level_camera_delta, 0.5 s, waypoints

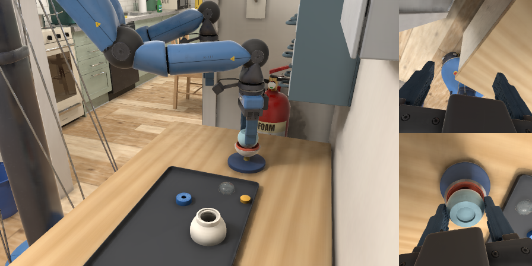R 134 378 804, 0 100 0, 6 0 -100, 57. L 31 304 1127, 0 100 0, 6 0 -100, 94. Base. Camera 473, 0 42 91, 100 0 0

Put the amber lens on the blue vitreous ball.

R499515500500500500495 L500500500 B500500500
